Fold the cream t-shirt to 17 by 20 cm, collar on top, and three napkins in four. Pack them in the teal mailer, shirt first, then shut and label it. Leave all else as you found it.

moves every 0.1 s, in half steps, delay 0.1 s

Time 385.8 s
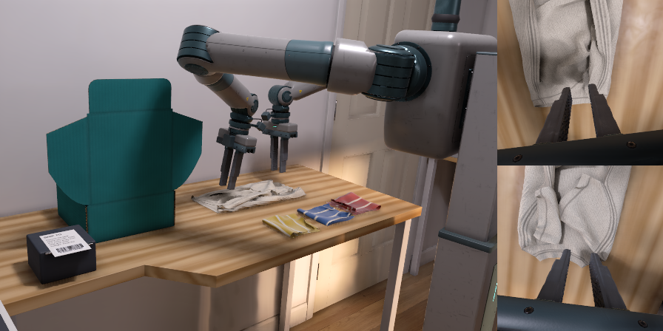C516 R534620664504600495431506572031e605527699 L490620611485599494572507431027e473514545

R517436556497468501500 L601436534518458499500
R512446547496468498504 L599446533516458494500
R506454540496470500500 L604456533513456490500
R503460537496470498504 L612460535512456488506e519492555
R502464534497470501500 L620464536512456488500
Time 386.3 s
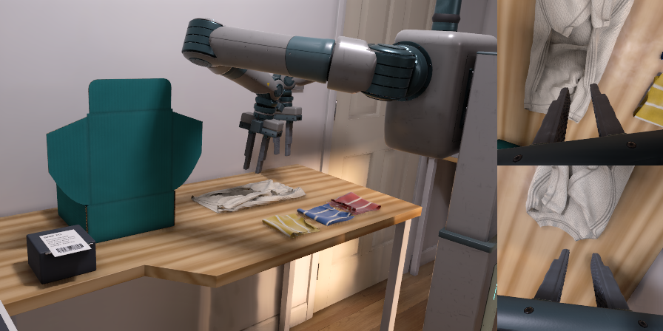C516 R536609675505600493417508555039e612520703 L510609618487599502590512457038e475510550

R502466534497472501500 L627466539511458490500
R499468532497474501500 L629470540511460490500
R498472530497474501500 L625474538511462490500
R497478523498480499500 L606480532509470491500
R498484514498484499500 L582484523507478494500e527502553
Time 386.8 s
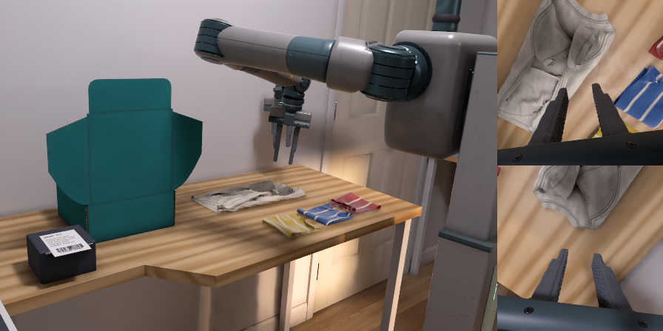C516 R536603682506600492408508537039e614518704 L535603626493600507599508485038e480509565

R497490507 L550490516504486495500e519498535
L525494507e512498518
Le501502503
R501498498
hold
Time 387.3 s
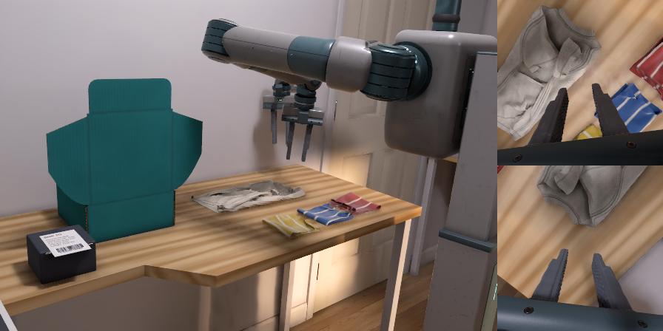C516 R535601683506599491406509532039e614517703 L543601629495599509600506494038e484509572

hold
hold
hold
L500498496
hold
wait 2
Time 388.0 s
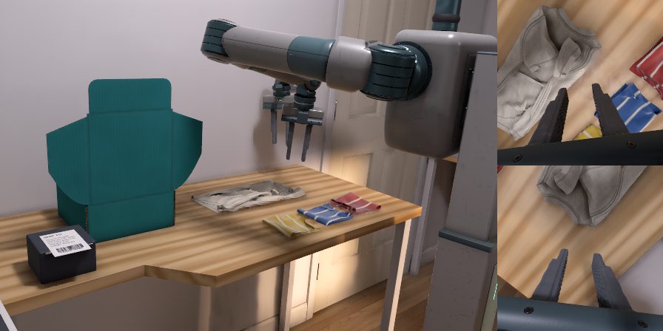C516 R535601683506599492406509532039e614517703 L543601629495599509600506494038e484509572

hold
R500500496499494502500 L509512509500492500500
R497504492497488501500 L515524520500482500500
R493510490496480500500 L523540532498470499500
R492514488493476501506 L528548541498462499506
R490518487493472501500 L530552542499458497500
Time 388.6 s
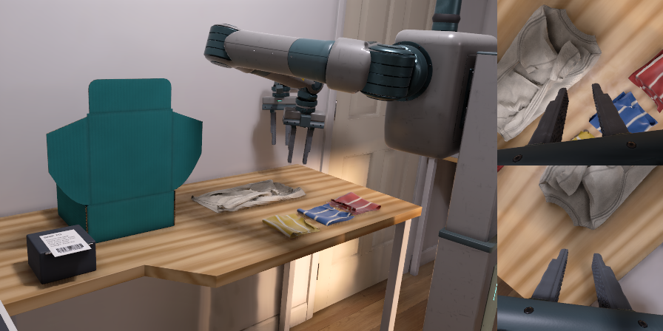C516 R535602683507599490404509525039e613518703 L546605632495600508600505504042e486512575

R491518485493472501500 L530552540501456498500
R489520484493472501500 L526550536501454498500
R489522484493470501500 L523548532501456498500
R489526484490470502500 L520546529501458498500
R489528484490468502500 L517548525501460498500e528542530
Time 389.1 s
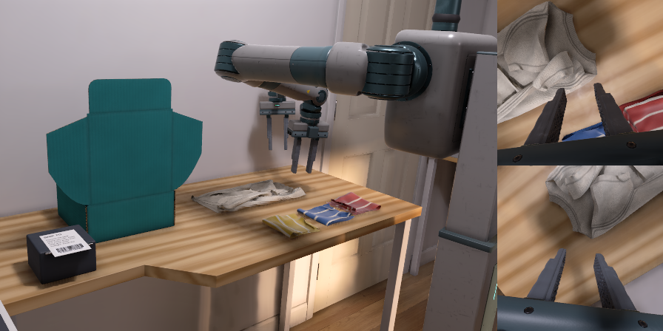C516 R532607680508599486401509505045e610522702 L551616640494600505594504535044e492522585

R490534483490464502500 L515550524500462500500
R489542480489460504500 L514552524500466500500
R487548479489458504500 L513550521500468500500
R489552480489458504500 L510546517501470503500
R490546483490464502500 L506536511501474503500
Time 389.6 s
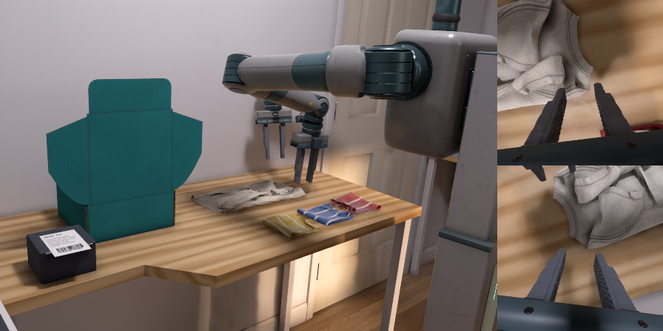C516 R530615677511598481403506478045e606529699 L553627646493600503582504557044e498531590

R493536486493474501500 L503526503501480503500
R495520491497484503500 L502514501
R499510493499492502500
hold
hold
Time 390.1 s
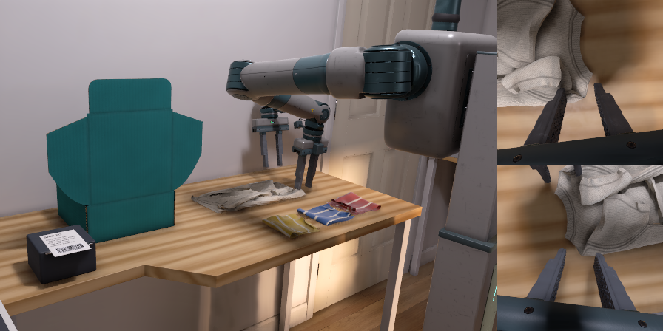C516 R529621675513597479407504463045e603534696 L554631647492600502575505566044e500535592

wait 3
R499496497
hold
hold
R500498496
hold
hold
R501498498
L501500498
L500512496
L498524495
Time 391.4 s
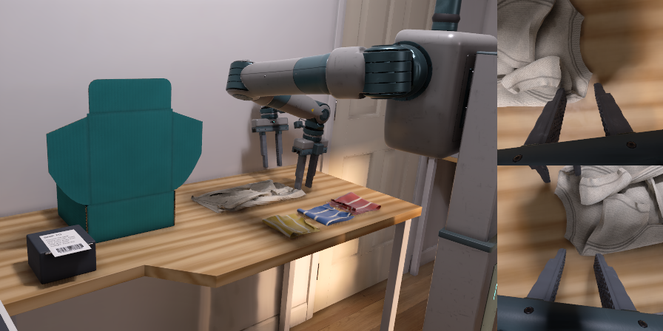C516 R529621675513597479407504463045e603534696 L554631647492600502575505566044e500535592

L498530495
L499528497
L501524498
L501518498
L499512497
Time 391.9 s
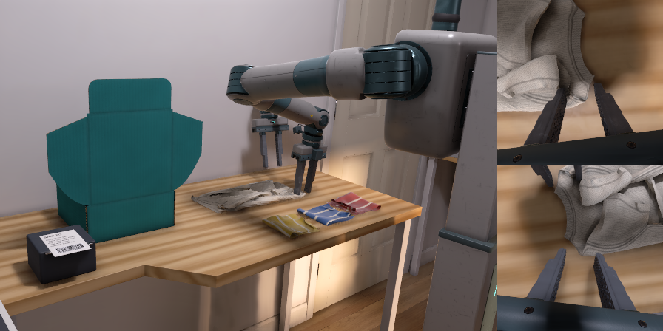C516 R528621675513597479407504463045e602534696 L554636647492600502575505566044e501539592

hold
L499508497501500498500
hold
hold
L500508496501500498496
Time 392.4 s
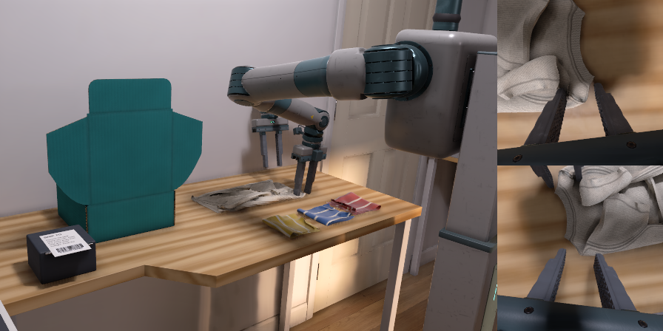C516 R529621675513597479407504463045e602534696 L554637647492600502575505566044e501539592

L498508495501500498492
hold
L500508496503500499495
L498508495
L498510495501500498496
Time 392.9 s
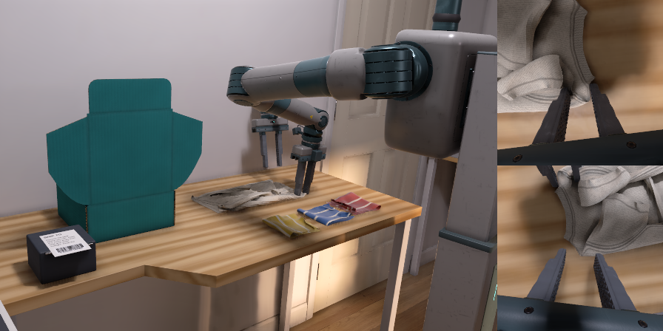C516 R528621675513597479407504463045e602534696 L553637646492600502575505566032e501539592

L498510495501500498500
L498510495501500498495
hold
L498510495501500498496
hold
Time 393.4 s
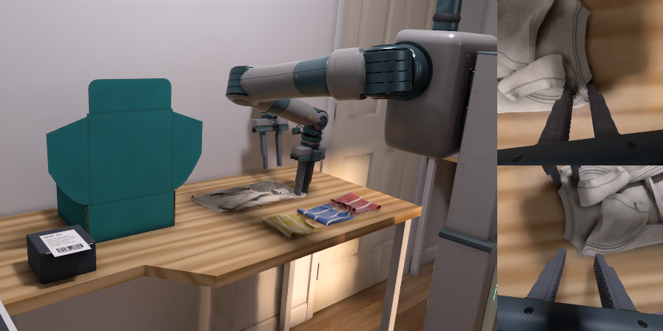C516 R529621675513597479407504463045e602534696 L553637646492600502575505566024e500539591

L498510495501500498496
hold
L498510495501500498494
L496510494
L496510494501500498496
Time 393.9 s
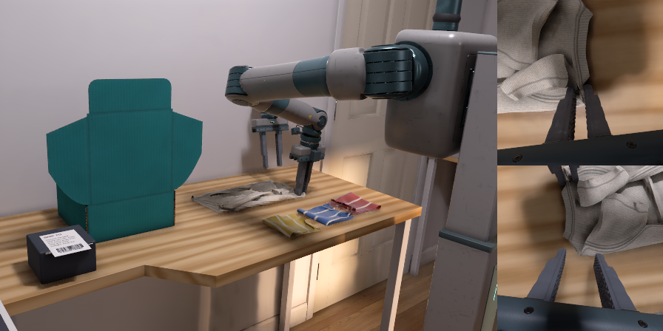C516 R529621675513597479407504463045e602534696 L552637645492600502575505566014e499539590

hold
L496510494502500501495
L497510492502500501495
L495510491
L495510491500500500500
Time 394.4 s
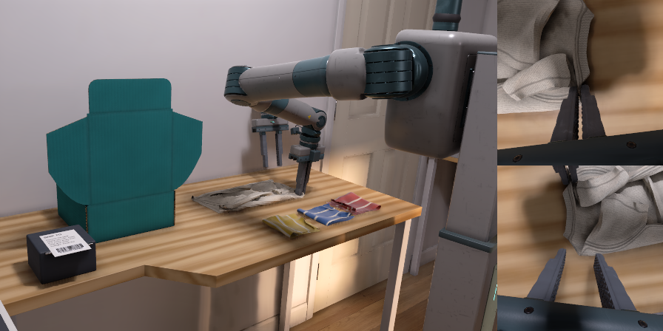C516 R529621675513597479407504463045e602534696 L552637645492600503575504566006e499539590

hold
L496510494498500499490
hold
hold
hold
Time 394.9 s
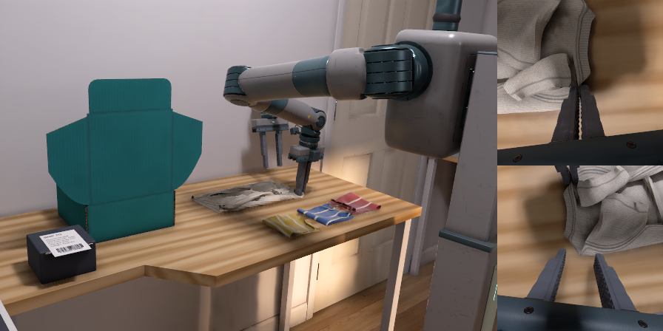C516 R529621675513597479407504463045e602534696 L551637645493600503575504565005e498539589

R501510494503492503500 L498506495506500507500
R500522489505484509500 L498502495512500512500
R502534486507474514500 L498498495519500517500e504492506
R503540484510468517500 L498496495521500521500
R504542482512462518500e507508503 L500496496522502519500
